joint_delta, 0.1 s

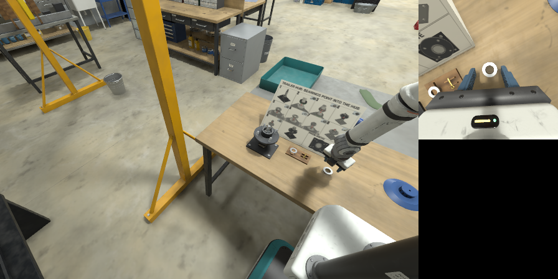R joints -43 36 131 -84 19 -37, 422 242 68, 36 -11 -93, -30 -95 -1, 58. Torso joints 614. Base. Camera -318 351 793, 47 46 -75, 69 -73 -1

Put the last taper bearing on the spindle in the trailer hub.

R506520501432500565500 B500500500
